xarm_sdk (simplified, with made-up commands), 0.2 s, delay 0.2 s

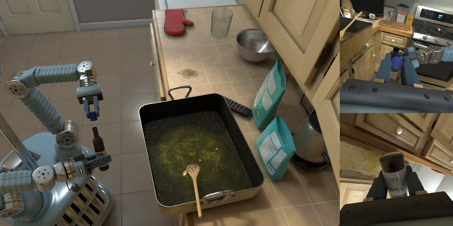R 445 57 925, 54 82 -19, -76 37 -54, 40. L 347 150 1037, 64 -76 -12, -77 -64 0, 25. Camera 902 -344 1820, -27 60 -75, 91 42 0
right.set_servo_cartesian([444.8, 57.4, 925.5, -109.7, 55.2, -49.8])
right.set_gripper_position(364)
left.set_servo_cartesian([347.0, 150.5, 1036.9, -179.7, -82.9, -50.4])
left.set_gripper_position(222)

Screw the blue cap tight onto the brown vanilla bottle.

right.set_servo_cartesian([444.7, 57.3, 925.7, -109.7, 55.2, -49.8])
right.set_gripper_position(280)
left.set_servo_cartesian([347.5, 151.3, 1036.5, -179.6, -82.9, -50.4])
left.set_gripper_position(0)
